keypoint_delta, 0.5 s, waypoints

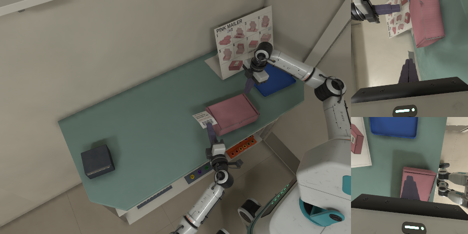R 370 917 732, 0 100 0, 41 0 -91, 0. L 160 914 518, -12 15 98, 2 99 -15, 0. Base. Camera 1902, 0 85 53, 100 0 0

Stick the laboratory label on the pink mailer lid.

R500500500500500500500500500 L624500558501495500501504499 B500500500
